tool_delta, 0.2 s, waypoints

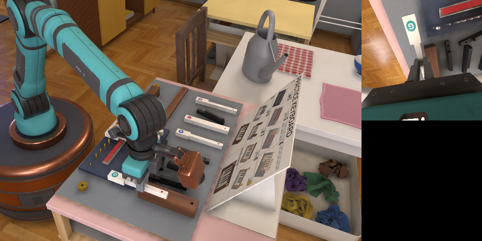R -50 640 500, 0 100 0, 36 0 93, 11. Camera 731, 5 64 76, 100 -8 0

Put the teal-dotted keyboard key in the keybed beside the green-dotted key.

R547567460500500500489
